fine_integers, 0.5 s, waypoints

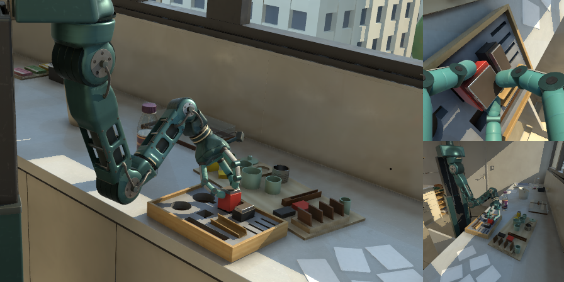R 476 66 963, 29 -71 -64, -62 -65 45, 33, tips 0 -31 152, 10 6 145, -28 16 152. Base. Camera -145 -1353 1663, 34 87 -35, 94 -34 7
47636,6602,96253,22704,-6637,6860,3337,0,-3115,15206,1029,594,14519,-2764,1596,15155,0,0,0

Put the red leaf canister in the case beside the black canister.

47602,6502,95567,23307,-7104,7033,1890,0,-1565,14629,1043,626,14478,-857,492,14355,7,0,8
